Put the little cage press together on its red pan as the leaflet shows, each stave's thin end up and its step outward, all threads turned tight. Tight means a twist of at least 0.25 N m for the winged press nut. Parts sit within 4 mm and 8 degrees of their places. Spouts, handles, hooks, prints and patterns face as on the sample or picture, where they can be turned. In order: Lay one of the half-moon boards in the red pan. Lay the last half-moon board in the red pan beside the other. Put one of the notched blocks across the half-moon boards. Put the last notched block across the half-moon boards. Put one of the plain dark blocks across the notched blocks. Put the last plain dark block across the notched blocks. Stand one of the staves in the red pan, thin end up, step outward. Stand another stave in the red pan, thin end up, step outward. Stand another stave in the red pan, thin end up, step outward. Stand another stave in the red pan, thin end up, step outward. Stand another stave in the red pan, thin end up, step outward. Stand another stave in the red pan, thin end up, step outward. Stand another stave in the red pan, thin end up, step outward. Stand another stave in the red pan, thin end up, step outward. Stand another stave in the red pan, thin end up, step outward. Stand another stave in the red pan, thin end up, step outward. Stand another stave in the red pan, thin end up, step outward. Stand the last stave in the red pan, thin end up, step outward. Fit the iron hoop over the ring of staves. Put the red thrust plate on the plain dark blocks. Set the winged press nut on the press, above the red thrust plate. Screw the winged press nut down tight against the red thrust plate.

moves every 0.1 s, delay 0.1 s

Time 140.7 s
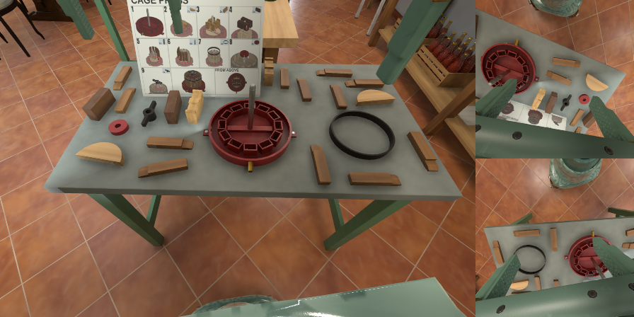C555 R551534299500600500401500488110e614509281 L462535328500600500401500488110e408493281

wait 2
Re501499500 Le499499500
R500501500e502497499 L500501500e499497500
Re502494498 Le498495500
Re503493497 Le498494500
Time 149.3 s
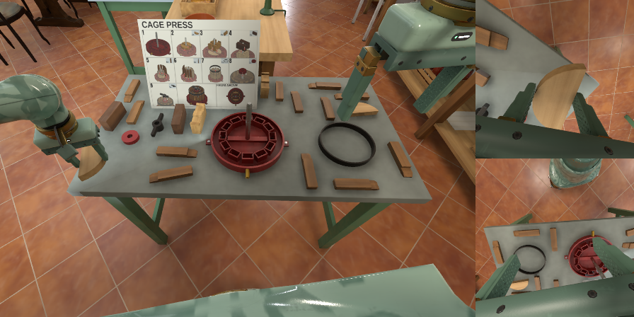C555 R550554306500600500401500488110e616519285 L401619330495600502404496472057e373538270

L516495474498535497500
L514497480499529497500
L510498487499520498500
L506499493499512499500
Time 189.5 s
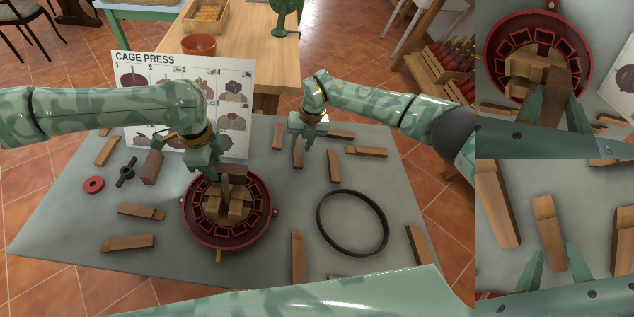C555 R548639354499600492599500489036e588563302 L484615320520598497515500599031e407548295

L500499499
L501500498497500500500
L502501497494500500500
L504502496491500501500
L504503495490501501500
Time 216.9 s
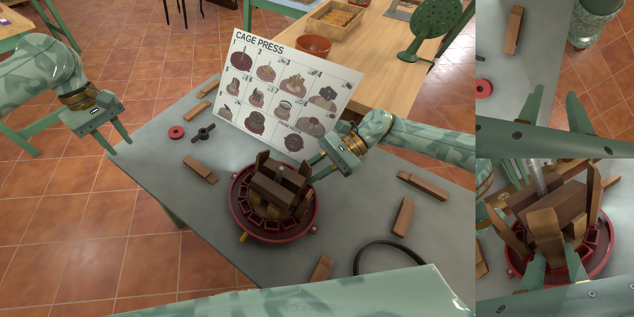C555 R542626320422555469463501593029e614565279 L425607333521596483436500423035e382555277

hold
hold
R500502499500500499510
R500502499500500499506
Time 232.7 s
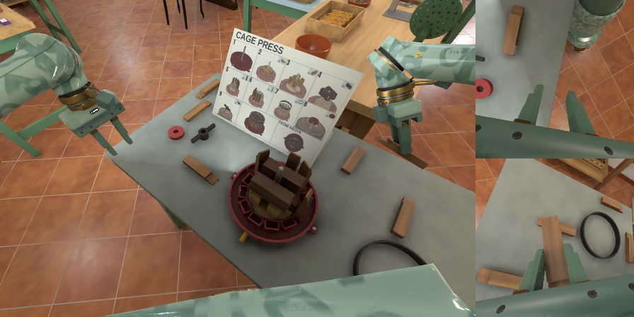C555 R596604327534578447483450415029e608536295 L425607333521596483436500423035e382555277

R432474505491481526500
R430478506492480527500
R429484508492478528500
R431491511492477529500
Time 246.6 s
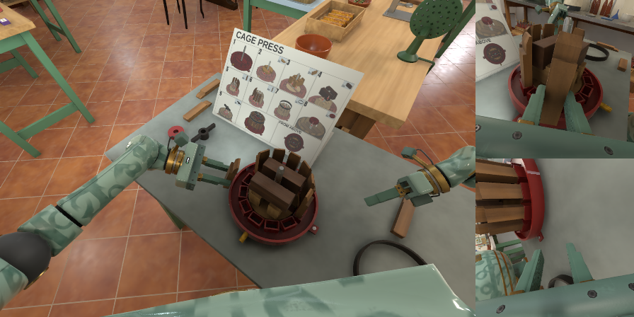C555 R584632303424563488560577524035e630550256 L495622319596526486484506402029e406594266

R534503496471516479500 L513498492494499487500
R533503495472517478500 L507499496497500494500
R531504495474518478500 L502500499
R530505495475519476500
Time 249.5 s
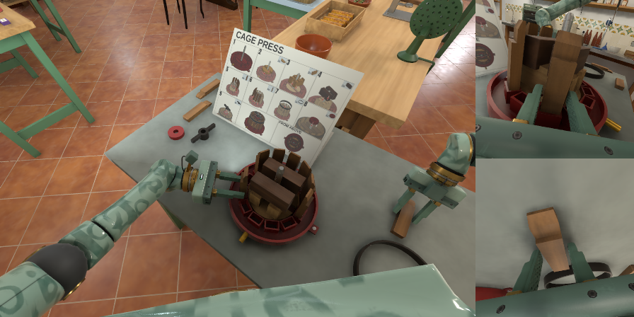C555 R612645298466584458578500437029e626554265 L503630316599508485485499401035e419601262

L499500500
R500498499 L497500501
R500496499 L495499501
R498490500501499501500 L489498501501500500500
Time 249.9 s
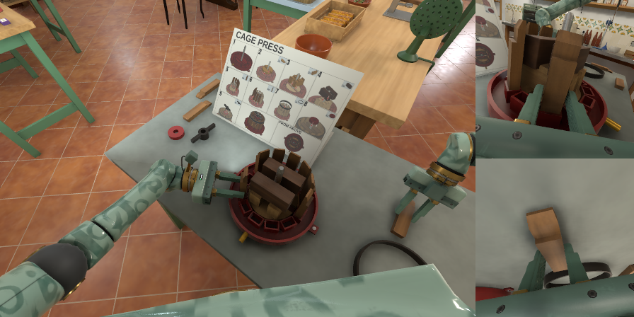C555 R612645298466584458578500437029e626554264 L502630316599508485485499401035e419601263

R494484502503497503500 L483498502504500501500
R484478504509492507500 L480498502511501501500
R471475507515487511500 L480497501519502502500
R456475509521482514500 L481497500527503503500
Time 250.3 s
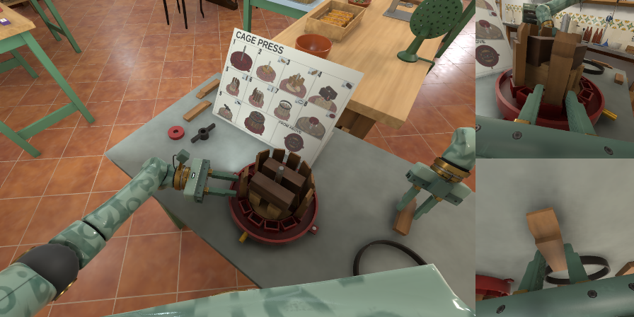C555 R609639299464585461581507441029e628550262 L497630317598510486485506401035e415600262

R445477511524479516500 L482497499533504503500
R438481511525479516500 L482497499536506504500
R439484510525480514500 L481497499537507504500
R450488507520484510500 L480496499537508504500
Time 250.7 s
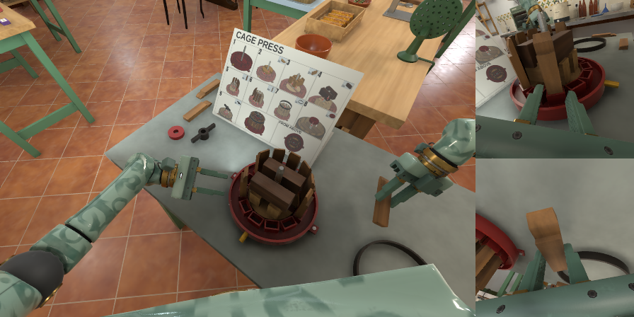C555 R589630304456587478589538473029e631544257 L489629317597519486479547414035e410600259

R466491504514490507500 L480496498535509504500
R482495503507495504500 L480495498535510504500
L479494498535510505500
R499500500 L479494498535511505500e491500490
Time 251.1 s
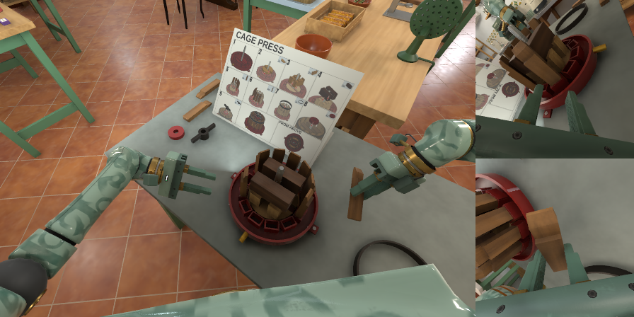C555 R573626307450586489586550498029e631544257 L480627317594531488467582452035e405599256

L478494498535513505500e493499492
L478494498534514505500
L477494498534515505500
L478495497532516505500
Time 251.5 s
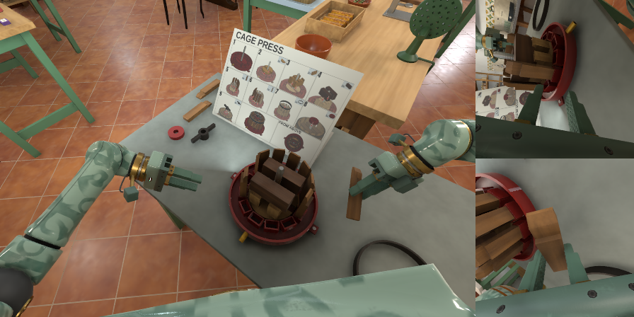C555 R573626307449586489586551498029e631544257 L471625316590543490458590505035e400599252

L477494497532517506500
L477494498532517506500
L477494498532518506500e493498494
L477493498531519506500e494499495
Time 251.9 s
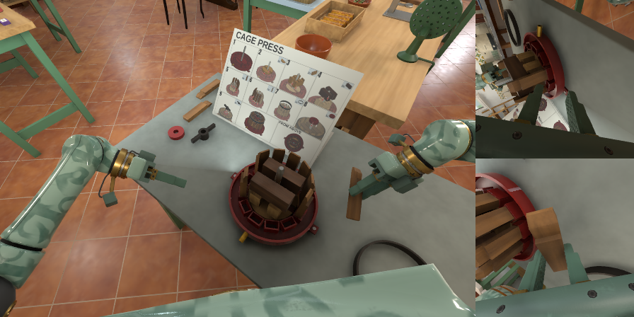C555 R573626307449586489586551498029e631544257 L460622316584554493460570560035e395597249

L477493498531520507500e493498496
L477494498530521507500e493496496
L477494497529522507500e493496496
L477493497528523508500e493496497
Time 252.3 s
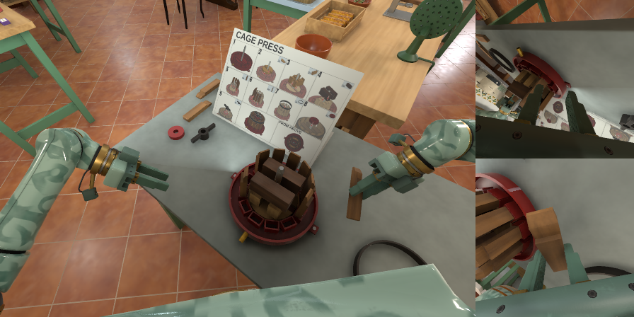C555 R573626307450586489586551498029e631544257 L452620315578563496475537589035e393596248

L477493498528523508500e493497497
L477493498527524508500e494496497
L477494498526525508500e495497497
L477493498526526508500e495497498
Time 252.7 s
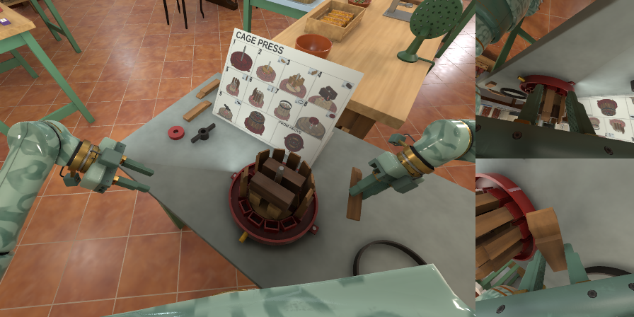C555 R573626307450586489586551498029e631544257 L442617314570572498506497600035e390595246

L477493498525526509500e495497497
L477493497524527509500e495497498
L478493497523527509500e496497498
L478494498523528510500e497498498
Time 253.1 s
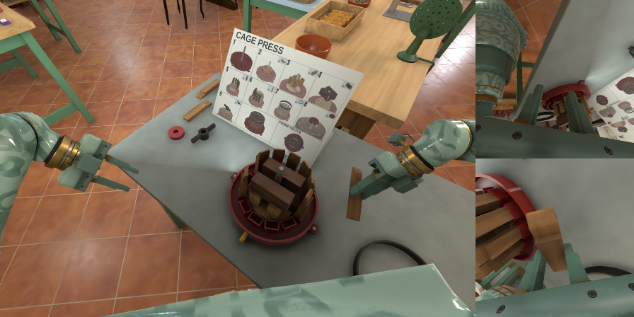C555 R573626307450586489586551498029e631544257 L431614314560580502548463579035e388593245

L478493498522529510500e497498499
L478494498521530510500e497498500
L479493498520530510500e498499500
L480494498519530511500e498498499
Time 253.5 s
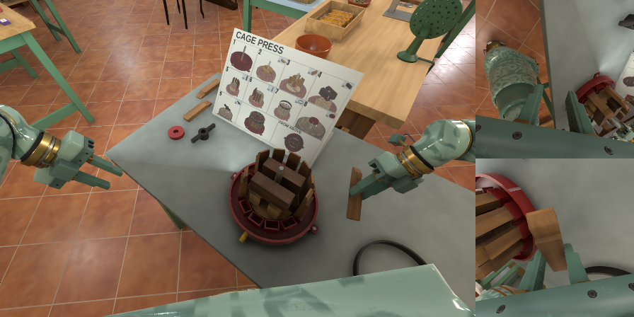C555 R573626307450586489586551498029e631544257 L422611313550586505579452538035e387592244

L480494498518530511500e493494498
L480494498517531512500e488490497
L482494498516532512500e489491497
L484495499515531511500e490492497
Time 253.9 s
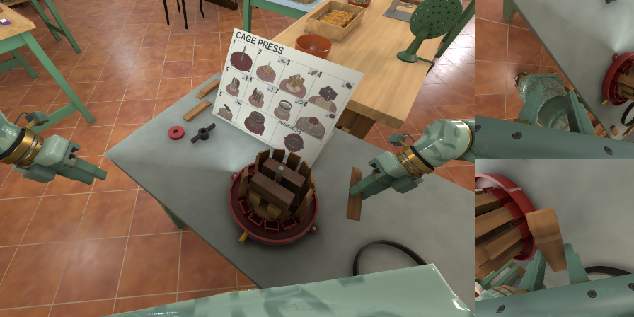C555 R573626307449586489586551498029e631544257 L415609313541591508591460494035e384591244

L486495499513529510500e492493497
L489497499509521508500
L493498499506514506500
L496499499503507503500
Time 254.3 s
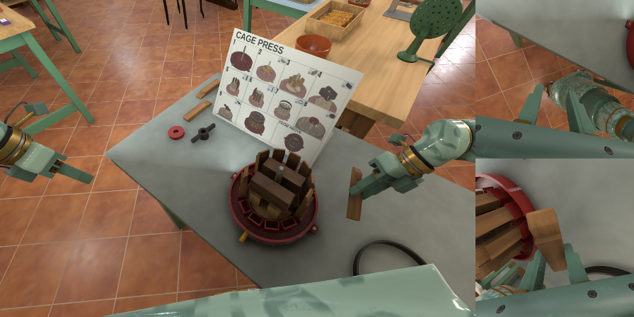C555 R573626307450586489586551498029e631544257 L409607313532594511585477453035e381588243

hold
hold
hold
B500501498
B500503493
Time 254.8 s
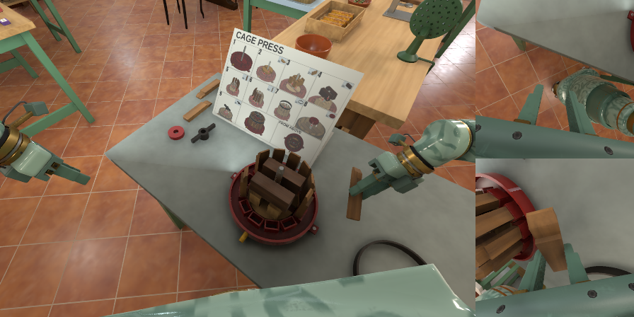C555 R573626307450586489586551498029e631544257 L408607312530595512582480447035e381588242

B499507485
B499512476
B499516468
B499520460
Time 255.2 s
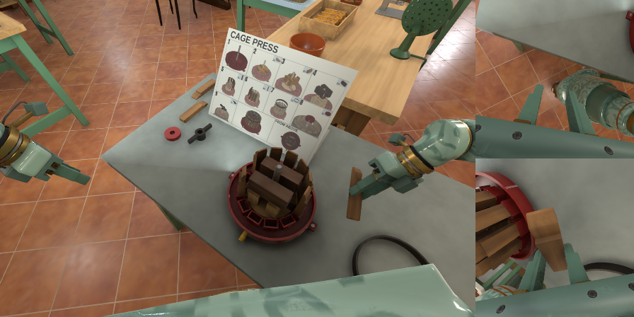C555 R573626307449586489586551498029e631544257 L408607312530595512583480447035e381588242

L500500500 B499523453
B499526445
B499529439
B499533433
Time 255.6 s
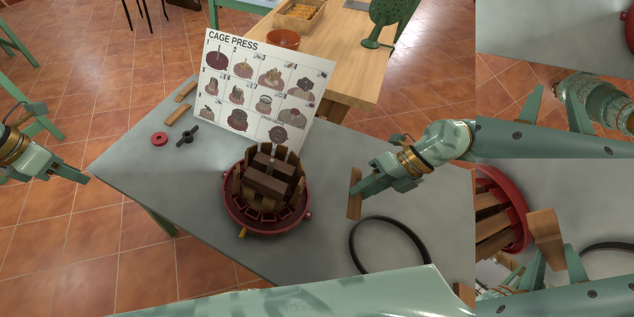C555 R573626307449586489586551498029e631544257 L408607312530595512582480447035e381588242

B499535429
B499537424
B499539419
B499540416
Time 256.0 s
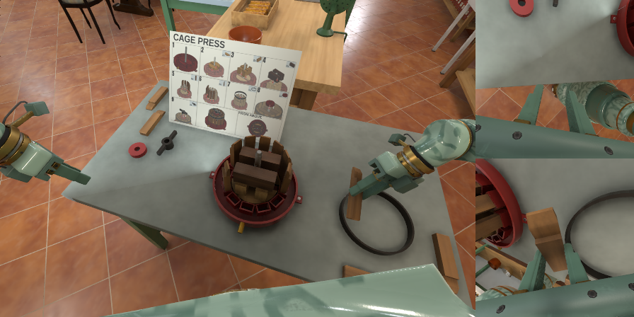C555 R573626307449586489586551498029e631544257 L408607312530595512582480447035e381588243

B499541415
B499542414
B499543412
B499542414
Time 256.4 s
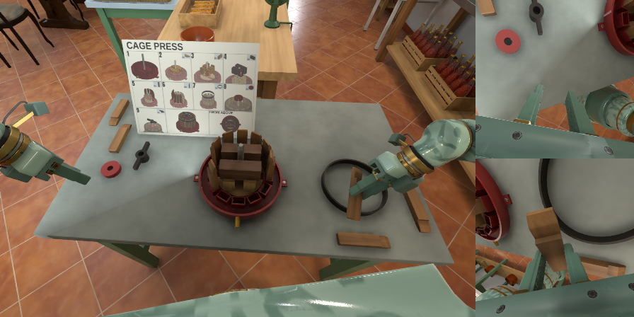C555 R573626307449586489586551498029e631544257 L408607312530595512582480447035e381588243

B499542414
B499541415
B499539419
B499538422
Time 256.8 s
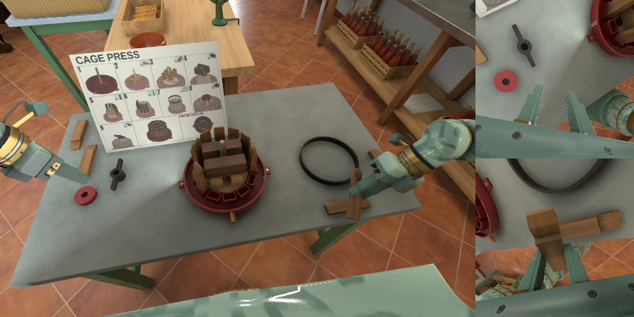C555 R573626307449586489586551498029e630544253 L408607312530595512582480447035e380588246

B499535428
B499533432
B499530438
B499527444
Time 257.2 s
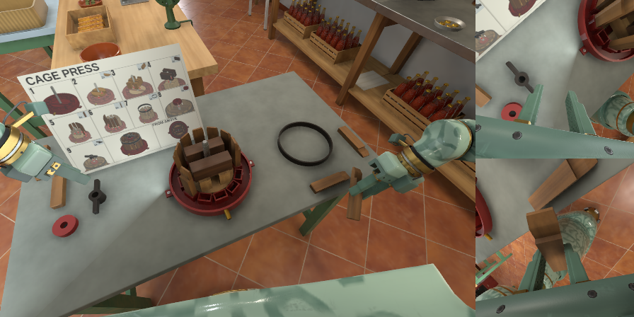C555 R573626307449586489586551498029e631544257 L408607312530595512582480447035e382588243

B499524451
B499521458
B499516466
B499512475
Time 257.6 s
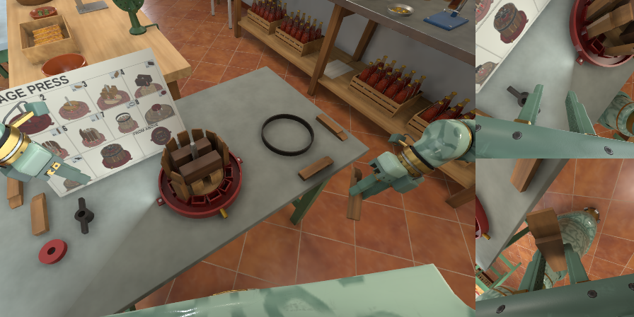C555 R573626307449586489586551498029e631544257 L408607312530595512582480447035e381588243

B499509482
B499505491
hold
hold
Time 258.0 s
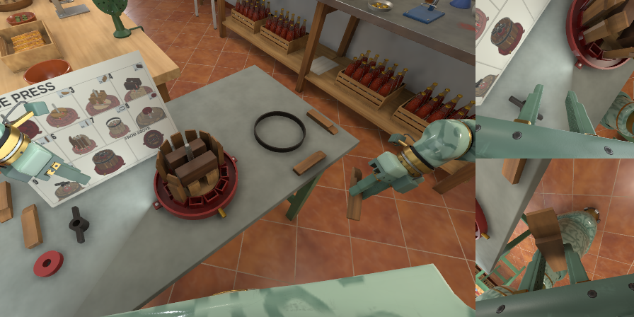C555 R573626307450586489586551498029e631544257 L408607312530595512582480447035e382588242

hold
hold
hold
R490498501504497501500 L494500500501496502519
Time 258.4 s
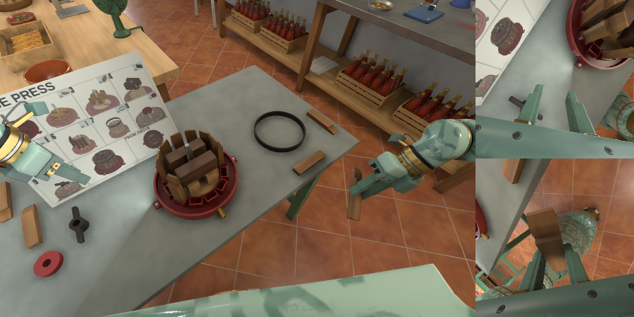C555 R573626307449586489586551498029e631544257 L408607312530595512582480447035e381588242

R478496503509494503500 L486501501502491504500
R460492505516488506500 L470503501503483507500
R446490506522484507500 L456505502505477509500e505509486
R436489507527482508500 L444507502507474510500e512515485
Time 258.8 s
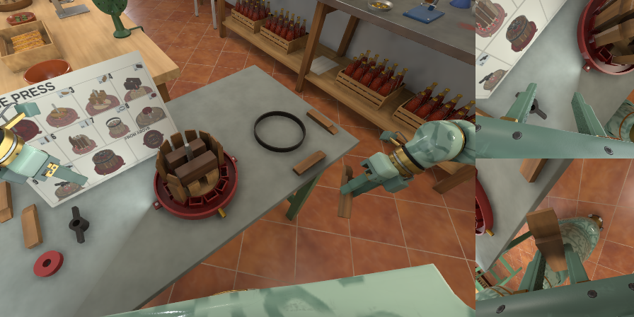C555 R561624309446584496583554517029e630547259 L400608313521596519591488461054e382590238

R432489508529482508500 L436508502509473510500e519520488
R430489509530482508500 L432510502510473509500e523521492
R430490510531482507500 L431512501511474508500e522519495
R429491510532483506500 L432515501512474507500e518514495
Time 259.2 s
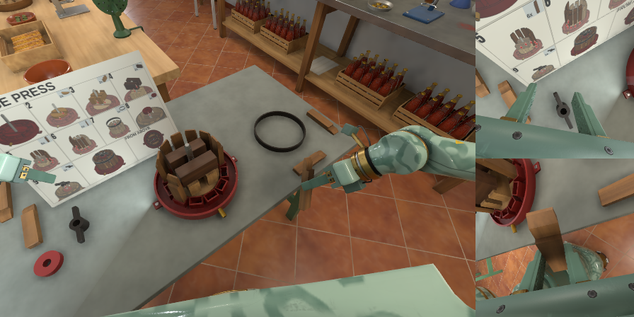C555 R537620312438578512570548553029e626554265 L378611315502594533600501492054e388596235

R431492510532484505500 L433517501513475507500e513509493
R433494511531486504500 L435520501514476506500e508506491
R437497511528487503500 L437524501515478505500e497500483
R446500510522491502500 L444529501516480505500e488494477
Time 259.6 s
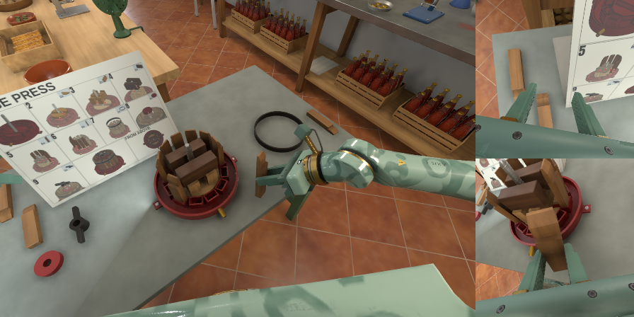C555 R506617317427562530549517585029e610574278 L347620316478585548595506532054e392600231

R457502509516494501500 L451532501515482504500e486491477
R473503506509497501500 L465532500513486503500e488492483
R485504504 L477529500510490502500e490493488
R494503503 L488522500506495501500e493495493
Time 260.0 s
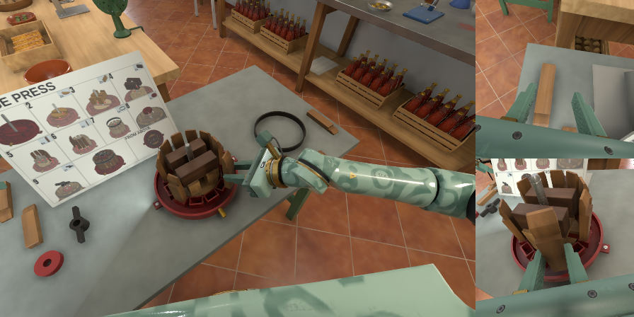C555 R490618321424554535542500591029e601581282 L329633316463574556584501554054e387596224

L495514500503498501500e496496497
Le498498498
hold
hold
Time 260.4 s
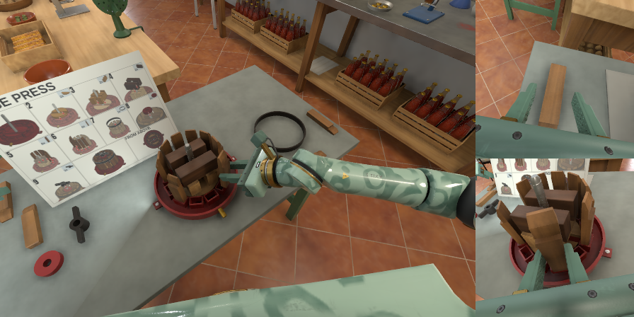C555 R489618321424554535542500591029e600582282 L327638316461572558583500556054e385595223

L500500500
hold
hold
R496499500501500501500 L501503500
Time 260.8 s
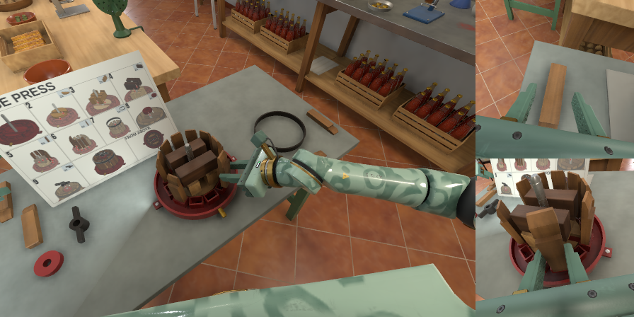C555 R489618321424554535542500591029e600582282 L327638316461572558583500556054e385595223

R492499500501499501500 L501507500e496497499
R491502499501499501500 L500512501500500499500e492493498
R493505499 L500514500e491492499
R497512500500500501500e495511492 L500512500e493494499
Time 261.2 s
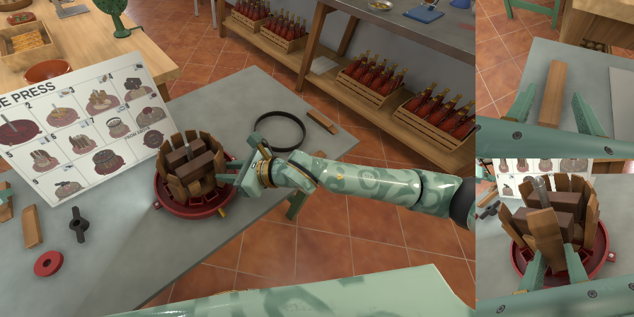C555 R486619321423553535541500591029e598583282 L327642317461572557583500556054e384594222

R499516500e495514488 L501508499e495495499
R500517499e496514488
R501513499e497510491
R501508500
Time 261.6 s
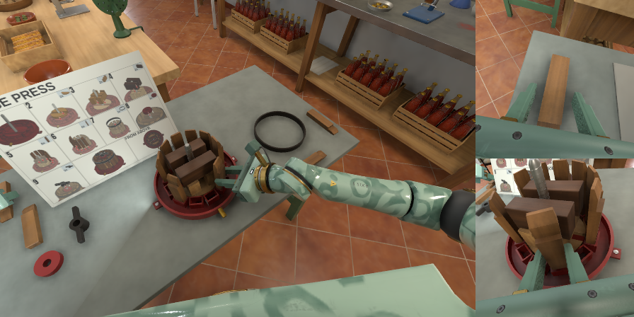C555 R486625321422553535541500591029e596588279 L327645317461572558583499556054e382592222

R500502500
hold
hold
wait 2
R500500500500500500510 L500500500500500500460
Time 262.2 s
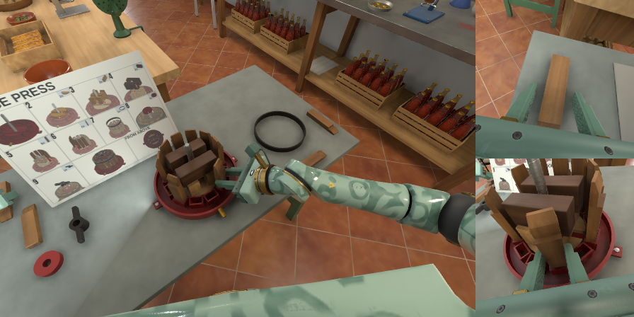C555 R486626321422553535541500591029e596589277 L327645317461572557583499556054e382592222

R500500500500500500506 L500500500500500500460
L500500500500500500460
L500499500500500500490
R502499499 L500499500500500500490
